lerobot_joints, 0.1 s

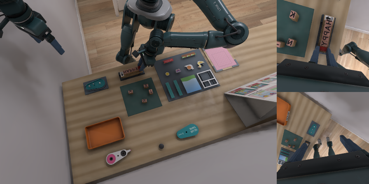R joints 93 12 -62 58 77 -115 44, 567 -103 1104, 0 0 -100, 0 -100 0, 110. L joints 51 64 -77 134 -128 66 29, 351 173 847, 27 -26 -93, -68 -73 0, 23. Torso joints 391. Base. Camera 707 397 1532, -30 -22 -93, -50 87 -4
{"right_j1.pos": 92.7, "right_j2.pos": 12.2, "right_j3.pos": -62.4, "right_j4.pos": 58.2, "right_j5.pos": 76.6, "right_j6.pos": -115.1, "right_j7.pos": 43.6, "right_grip.pos": 100, "left_j1.pos": 50.8, "left_j2.pos": 64.1, "left_j3.pos": -76.8, "left_j4.pos": 134.0, "left_j5.pos": -127.7, "left_j6.pos": 65.8, "left_j7.pos": 28.6, "left_grip.pos": 21, "t1.pos": 390.7, "forward.pos": 0.0, "left.pos": 0.0, "turn_left.pos": 0.0}

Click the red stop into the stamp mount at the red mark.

{"right_j1.pos": 92.7, "right_j2.pos": 12.2, "right_j3.pos": -62.4, "right_j4.pos": 58.0, "right_j5.pos": 76.6, "right_j6.pos": -115.1, "right_j7.pos": 43.5, "right_grip.pos": 100, "left_j1.pos": 50.0, "left_j2.pos": 63.8, "left_j3.pos": -77.2, "left_j4.pos": 133.3, "left_j5.pos": -128.6, "left_j6.pos": 65.0, "left_j7.pos": 28.5, "left_grip.pos": 13, "t1.pos": 390.6, "forward.pos": 0.0, "left.pos": 0.0, "turn_left.pos": 0.0}
